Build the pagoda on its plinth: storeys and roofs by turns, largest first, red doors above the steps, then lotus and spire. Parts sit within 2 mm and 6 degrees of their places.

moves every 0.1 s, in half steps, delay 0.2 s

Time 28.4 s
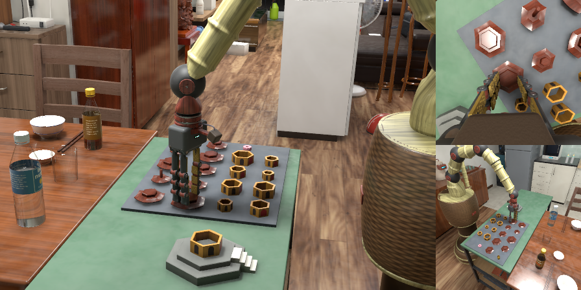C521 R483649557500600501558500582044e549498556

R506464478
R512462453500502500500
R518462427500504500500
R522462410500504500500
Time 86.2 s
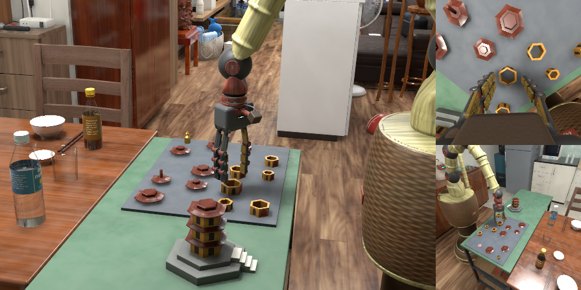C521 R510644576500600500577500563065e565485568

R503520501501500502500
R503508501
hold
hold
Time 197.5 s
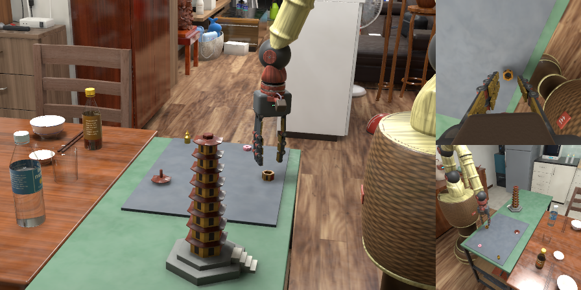C521 R536642597500600500598500521046e581479579

R502534499501500502500
R502528499503500501476
R502518499
R504512498501500502500
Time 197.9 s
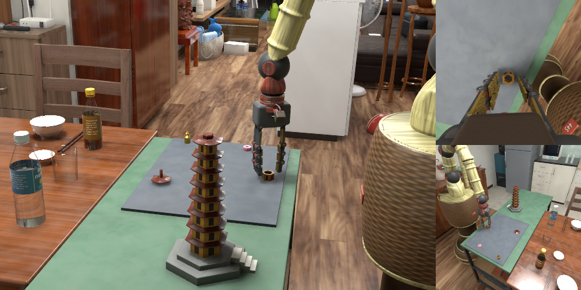C521 R536649597500600500598500521046e576484580

R503504501
R501500502
hold
hold
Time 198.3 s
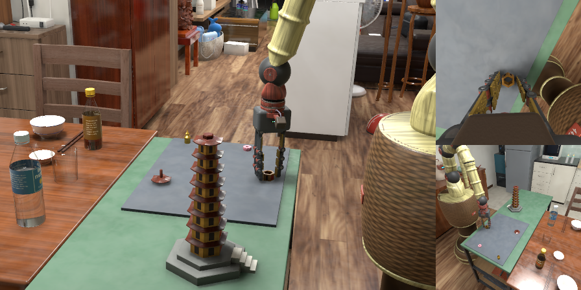C521 R536652597499600501598501521036e574486581

R502496499
hold
R502496499500500500492
hold
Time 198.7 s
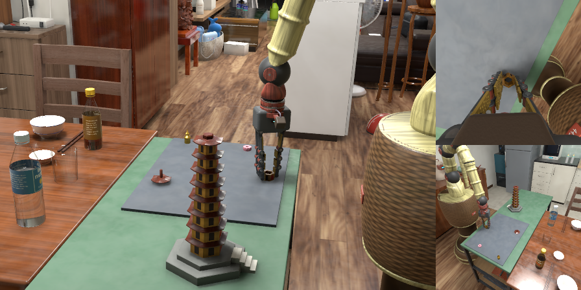C521 R536652597499600501598501521029e574486581

hold
R502486499
R500474496
R494458481
R487448460500498500500
R476438441500492500500
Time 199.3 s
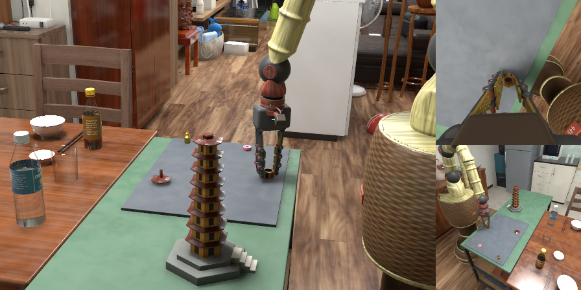C521 R536649596499600501598501521029e576484580

R471434428499486498500
R468432422497484499500
R469432420497484499500
R469434420497484499500
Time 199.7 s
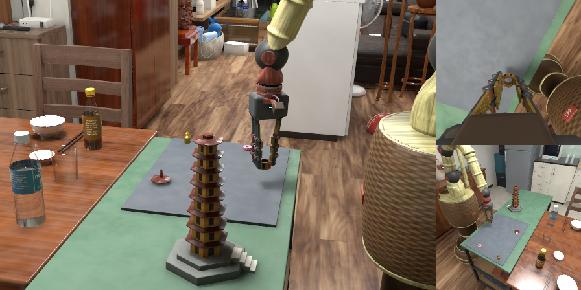C521 R531637585499600502597501526029e581476571

R469436418497482499500
R467436419497482499500
R467436419498482501500
R469436418496482502500
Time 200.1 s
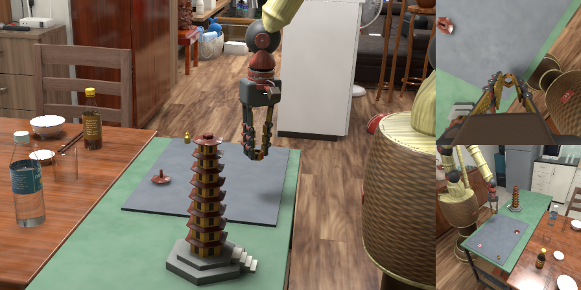C521 R524624568499600502593500538029e586470560

R467434419496482500500
R468434420497482499500
R467436419497482499500
R467436419497482499500
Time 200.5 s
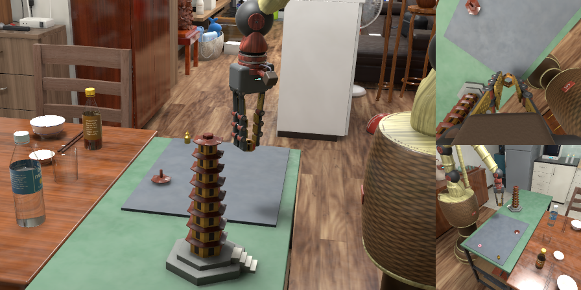C521 R517611550499600501587501549029e591465553

R467436419498482501500
R468436420498482501500
R469436420497482499500
R467436419497482499500
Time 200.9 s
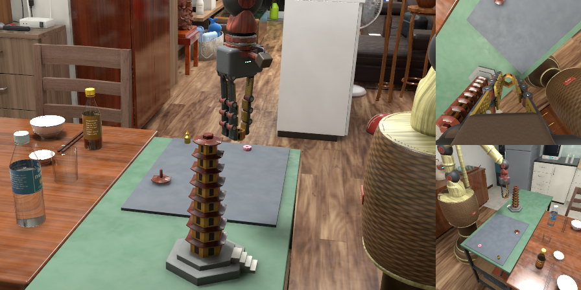C521 R510597532499600501580500560029e592463547

R466438417498484501500
R468442416500484500500
R469448418500486500500
R470462426498490501500
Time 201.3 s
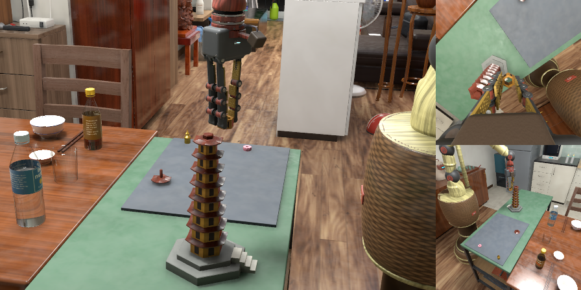C521 R502585515499600501571500570029e591463542

R475480439
R486498463
R495510483
R500508496
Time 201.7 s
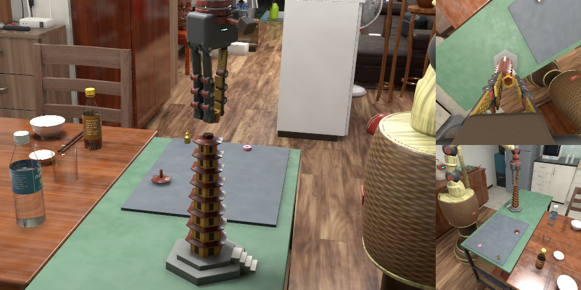C521 R496577498499600501566500575029e586465535

hold
hold
hold
hold
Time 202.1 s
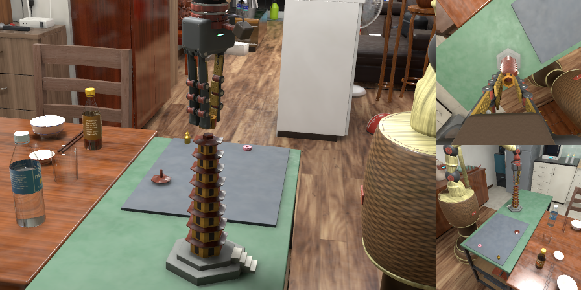C521 R495579496499600500566501575029e584466534

R503496503
hold
hold
hold
R503508503
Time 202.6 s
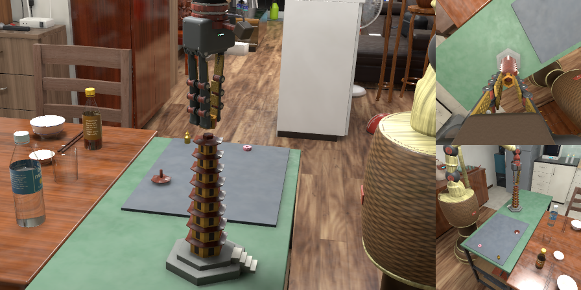C521 R495579496499600500566501575029e584466534

R503518503
R503520503
R503512501
R503508501
R503506501
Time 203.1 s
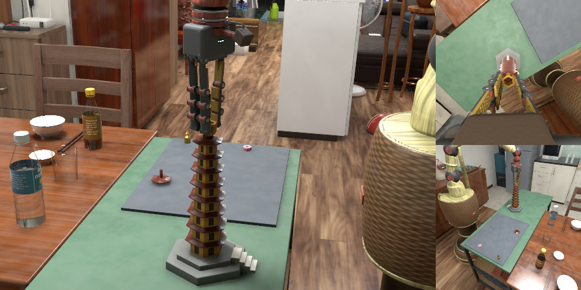C521 R495582496499600500566501575029e583467534

R503504501
R503502501500500500510
hold
hold
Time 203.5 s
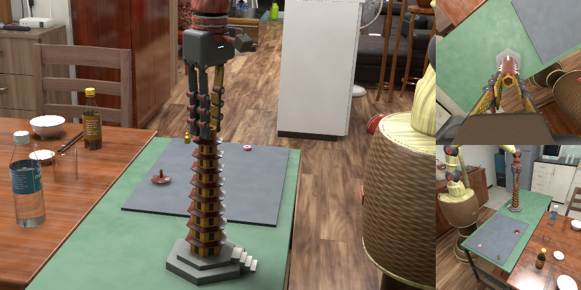C521 R495584496499600500566501575029e583468533

hold
hold
hold
hold
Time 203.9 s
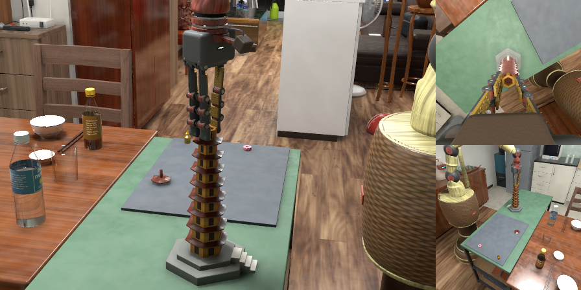C521 R495585496499600500566501575033e582468533

hold
hold
R503484503
R502472506
R497460519
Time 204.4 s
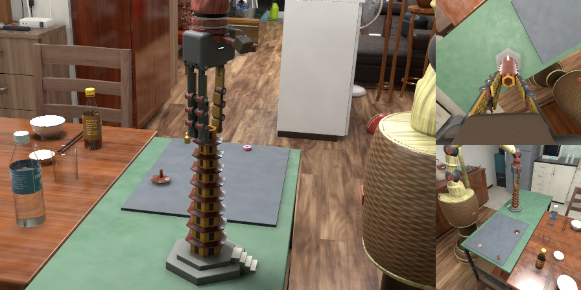C521 R495585496499600500566501575039e582468533

R492462536500500500527
R482476560
R476498580
R472522591
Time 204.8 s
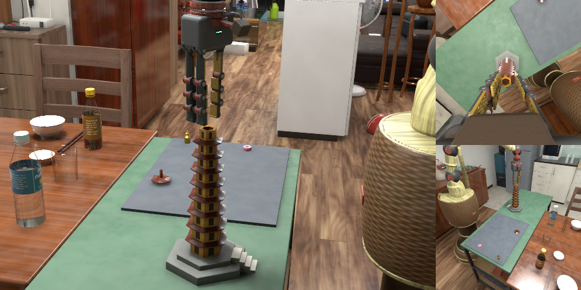C521 R493578501499600500566501575039e584466535

R471538593500498500500
R473548593
R474552590
R476554589
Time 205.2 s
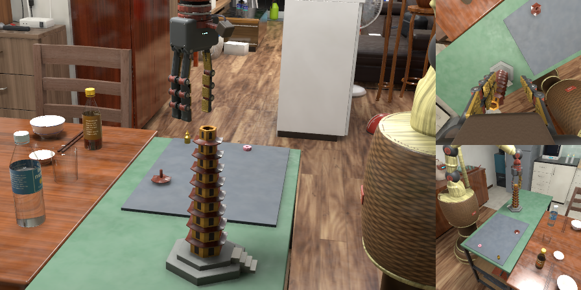C521 R487584520500600500565501576065e580467542

R476556589
R473556588
R472558586
R474558585
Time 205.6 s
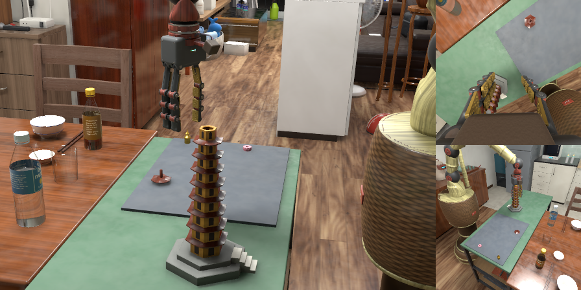C521 R482594536500600500565500576066e573472548

R474560585
R475560587
R475560587500498500500
R474560585
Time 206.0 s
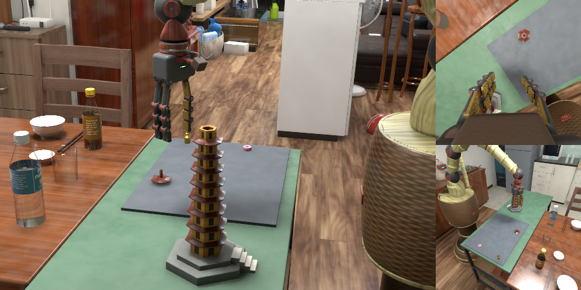C521 R474609557500600500565500576066e564480555

R473560584
R475564583
R476564580
R479562572
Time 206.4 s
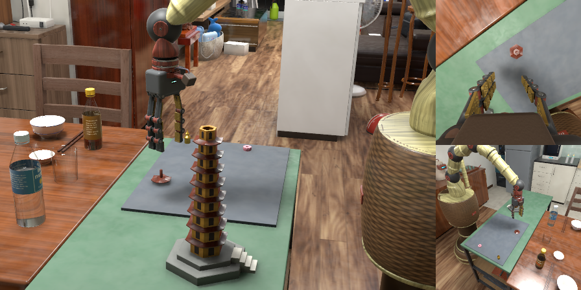C521 R468623575501600499565500576066e554490564

R482556560
R489542540
R495526519
R499510507
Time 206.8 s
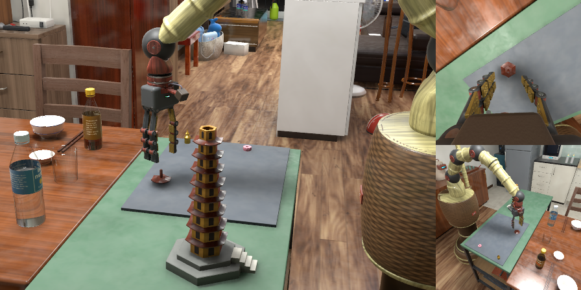C521 R464635588501600499565500576066e547502573

hold
hold
hold
hold
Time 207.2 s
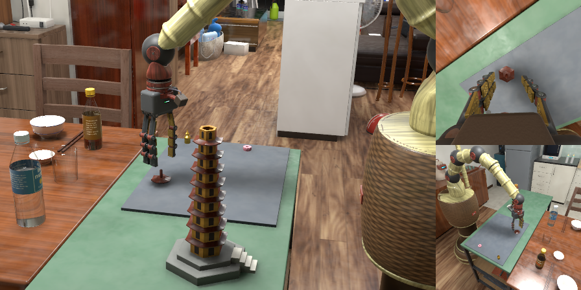C521 R463639591500600500565500576066e545505574

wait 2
R504504494
R502514490
R502532490
R502544495501500502500
R502546499
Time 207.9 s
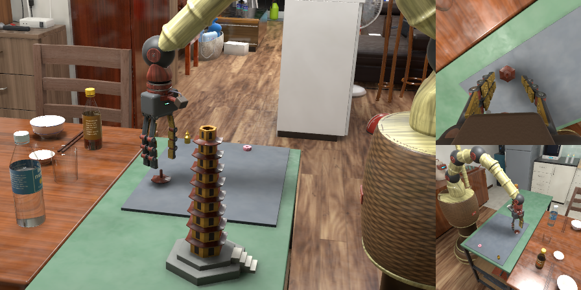C521 R463640590500600500565500576066e545505574

R503536501501500502500
R503524501
R503514501
R503506501
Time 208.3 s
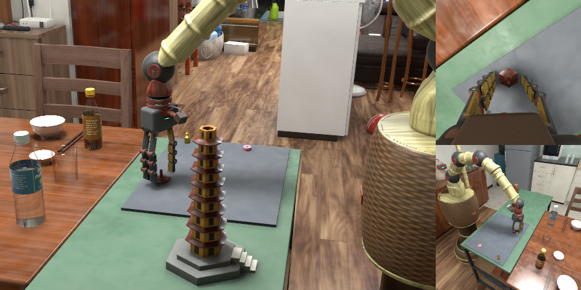C521 R463650589500600500565500576066e542511574

hold
hold
R503496501500500500476
hold
